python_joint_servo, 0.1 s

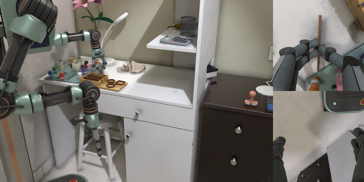R joints -40 9 128 7 -88 -85, 204 -260 762, 0 0 -100, 0 100 0, 126, tips 0 -75 146, 12 74 147, -12 74 147. L joints 8 37 78 37 -82 -9, 475 486 784, 11 0 -99, -99 3 -11, 0, tips 0 9 144, 12 -6 146, -12 -6 146. Torso joints 749. Base. Camera -27 -1233 1462, 36 83 -43, 91 -41 -2
right.servo_j([-0.696, 0.152, 2.241, 0.117, -1.540, -1.476])
right.gripper.move(0.126)
right.move_thumb(0.000, -0.075, 0.146)
right.move_index(0.012, 0.074, 0.147)
right.move_middle(-0.012, 0.074, 0.147)
left.servo_j([0.147, 0.641, 1.360, 0.651, -1.435, -0.154])
left.gripper.move(0.000)
left.move_thumb(0.000, 0.009, 0.144)
left.move_index(0.012, -0.006, 0.146)
left.move_middle(-0.012, -0.006, 0.146)
torso.move(0.749)
base.move(0.000, 0.000, 0.000)

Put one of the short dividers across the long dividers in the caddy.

left.servo_j([0.139, 0.663, 1.402, 0.670, -1.462, -0.131])
left.move_thumb(0.000, -0.018, 0.128)
left.move_index(0.012, 0.013, 0.135)
left.move_middle(-0.012, 0.015, 0.135)
